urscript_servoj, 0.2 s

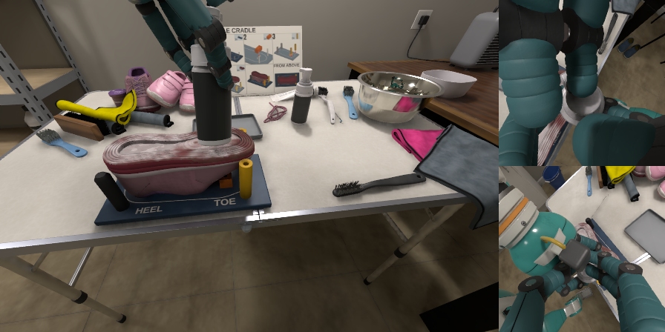R joints 109 60 -81 109 -67 50 -78, 457 9 309, 3 58 -81, 83 -47 -31, 5, tips 0 -11 145, 12 10 147, -12 12 147. L joints 63 33 -30 113 -110 97 -79, 439 7 222, 5 -48 -88, -87 -45 20, 25, tips 0 21 144, 12 -19 145, -12 -23 146. Torso joints 446. Base. Head -6 41. Camera 188 -9 294, 75 -8 -66, -10 -99 0
servoj([1.9046, 1.0506, -1.4100, 1.9015, -1.1771, 0.8779, -1.3692]) # right
rq_move(244) # right
set_thumb([0.000, -0.011, 0.145]) # right
set_index([0.012, 0.010, 0.147]) # right
set_middle([-0.012, 0.012, 0.147]) # right
servoj([1.1074, 0.5682, -0.5155, 1.9662, -1.9166, 1.6900, -1.3854]) # left
rq_move(204) # left
set_thumb([0.000, 0.021, 0.144]) # left
set_index([0.012, -0.019, 0.145]) # left
set_middle([-0.012, -0.023, 0.146]) # left
set_torso([0.446])
set_base([0.000, 0.000, 0.0000])
set_head([-0.1039, 0.7211])

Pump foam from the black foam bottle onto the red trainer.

servoj([1.8882, 1.0424, -1.4494, 1.9146, -1.2065, 0.8336, -1.3675]) # right
rq_move(246) # right
set_thumb([0.000, -0.012, 0.145]) # right
set_index([0.012, 0.010, 0.146]) # right
set_middle([-0.012, 0.010, 0.147]) # right
servoj([1.1103, 0.5681, -0.5127, 1.9702, -1.9144, 1.6915, -1.3805]) # left
rq_move(235) # left
set_thumb([0.000, 0.003, 0.137]) # left
set_index([0.012, -0.007, 0.142]) # left
set_middle([-0.012, -0.007, 0.141]) # left
